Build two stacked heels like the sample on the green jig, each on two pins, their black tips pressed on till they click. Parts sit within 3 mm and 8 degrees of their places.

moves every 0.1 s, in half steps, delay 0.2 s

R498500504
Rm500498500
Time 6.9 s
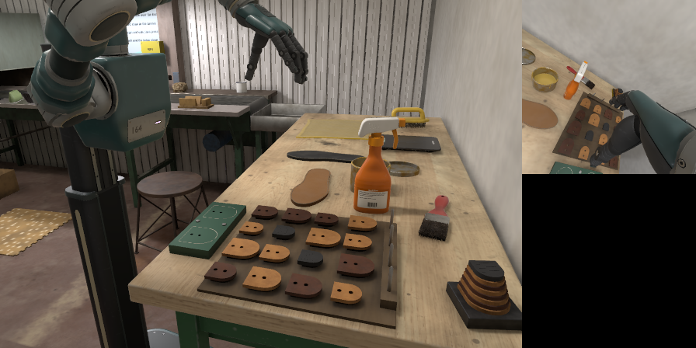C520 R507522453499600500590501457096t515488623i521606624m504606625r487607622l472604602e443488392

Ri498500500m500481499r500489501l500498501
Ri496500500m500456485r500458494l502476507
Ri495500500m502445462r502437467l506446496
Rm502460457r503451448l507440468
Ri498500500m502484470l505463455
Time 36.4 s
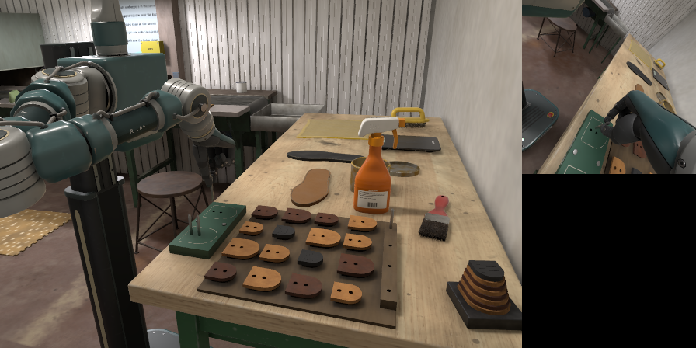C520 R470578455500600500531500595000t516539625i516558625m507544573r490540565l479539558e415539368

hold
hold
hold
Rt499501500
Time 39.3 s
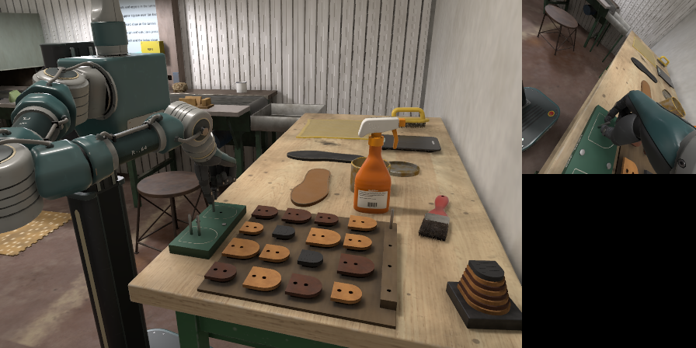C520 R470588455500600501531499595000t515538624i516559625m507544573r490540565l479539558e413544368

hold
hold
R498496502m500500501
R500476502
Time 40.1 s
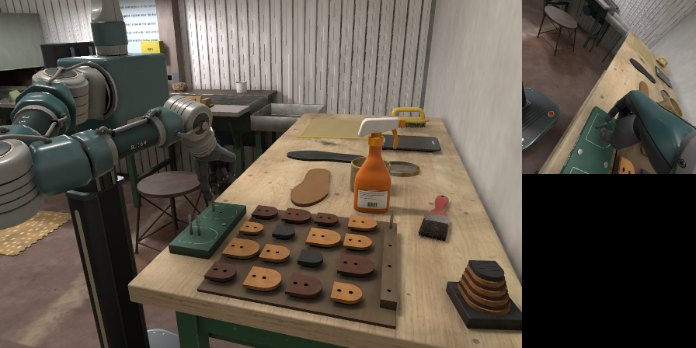C520 R470584454500600500531500595007t515531624i515563625m507544575r490540566l479539559e414542368

R610496470500532500500
R610500472500530498500
R610500472500530498500
R612498472500530498500e554494520
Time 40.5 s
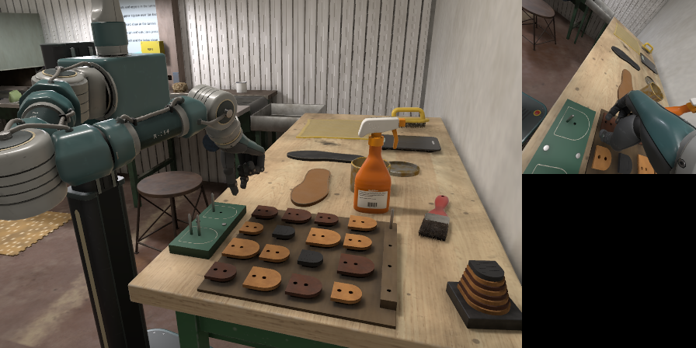C520 R489580450499600500548500588010t515529624i516565625m507544575r490540566l479539559e422541370

R612498472498532498500
R612500472498532498500
R610500472500530498500
R612500470500530498500
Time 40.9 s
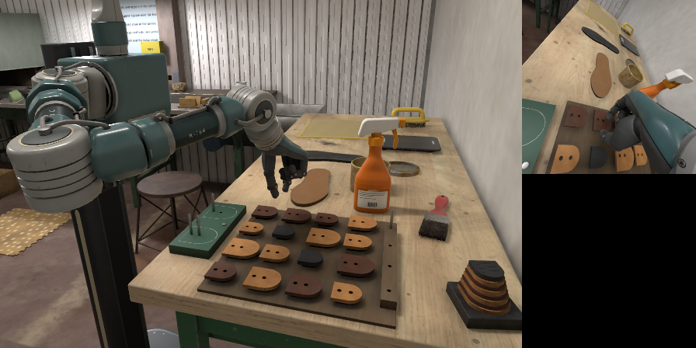C520 R511580444500600500565500576010t515529624i516565625m507544575r490540566l479539559e433540374

R612498470498532498500e559492536
R612500472498532498500e565490544
R612498472498530498500e563488548
R610500472500530498500
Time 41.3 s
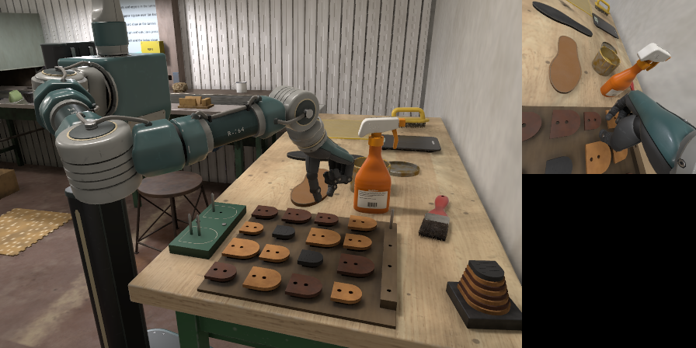C520 R534581437499600501580500560010t515529624i516565625m507544575r490540566l479539559e445540380

R606498473500530498500
R587500478498532498500
R563500486498530498500
R532498494498520498500
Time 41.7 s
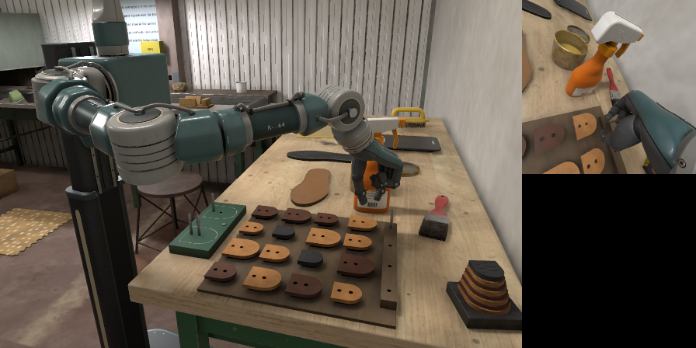C520 R557581432499600501591500542010t515529624i516565625m507544575r490540566l479539559e458538391

hold
hold
R498500502
hold
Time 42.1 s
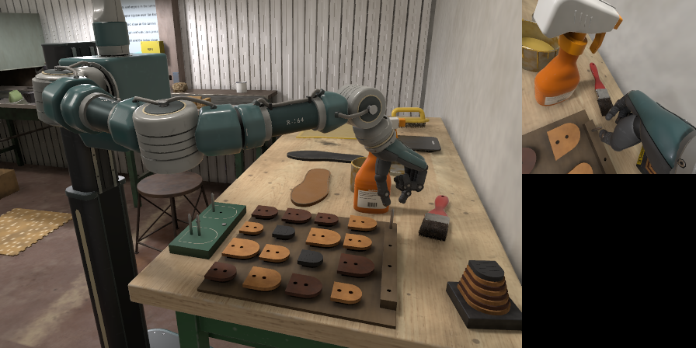C520 R565581429499600500596501529010t515529624i516565625m507544575r490540566l479539559e463537397

R498508504t500501500i500499500
R498522504t500502500i499500500m500500499
R496534502
R498536502
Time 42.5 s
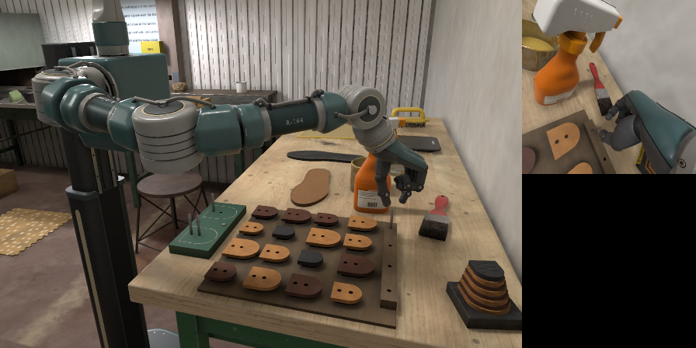C520 R565581429500600500596500529010t515529624i516565625m507544575r490540566l479539559e463537397

R498528502l500500499
R498514504t500499500i500499500m500500501l500500501
Rt500501500i500499500m499500500l500500499
Rm500500499r500500499
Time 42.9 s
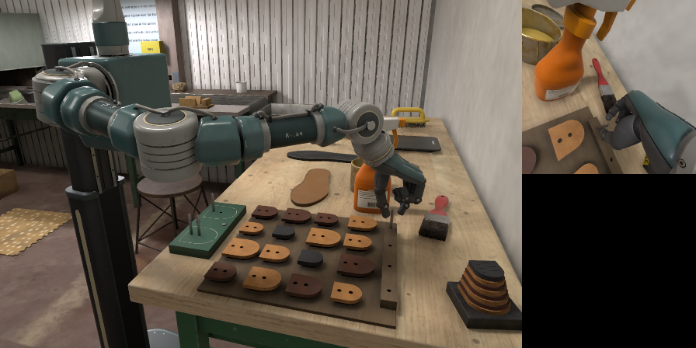C520 R565588429500600500596500529008t515531624i515564625m507544574r490540566l479539559e463540397

Rt500504500i501497500m499500500r500500501l500500501
Rt500504500i501496500m500500501r500500501l500500501
Rt500504500i500496500
Rt500504500i500496500
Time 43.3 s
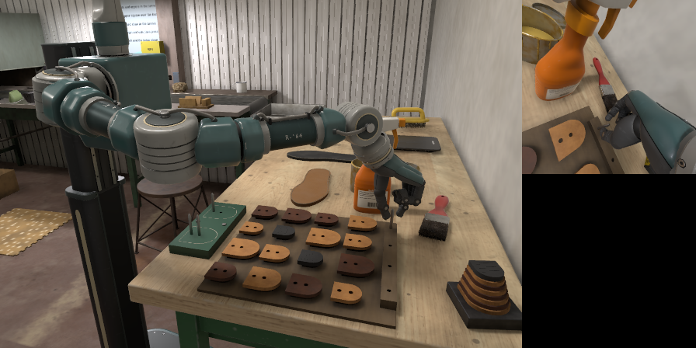C520 R565588429500600500596500529005t515533624i516562625m506544574r490540566l479539559e463541397

Rt500504500i500496500
Rt499504500i500496500
Rt499504500i500496500
Rt500500499i500499500m500500499r500500499
